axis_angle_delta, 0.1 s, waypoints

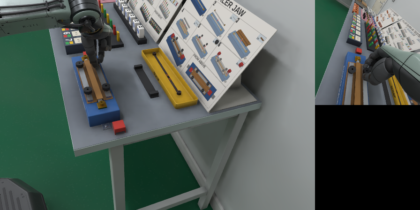R 603 23 875, -1 0 -100, 57 82 0, 14, tips 19 41 148, 31 74 149, 8 73 149, -13 51 67. Base. Camera 375 -690 1361, 42 60 -68, 86 -51 7

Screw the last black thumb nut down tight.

position: 0.0 0.2 0.2; rotation: -0.02 -0.01 -1.00 24.5; gripper: 0.1; thumb: 0.3 1.2 -0.4; index: -0.1 -0.7 -0.2; middle: 0.0 -0.6 -0.2; ring: 0.0 -0.1 0.1
base: 0.0 0.0 0.0
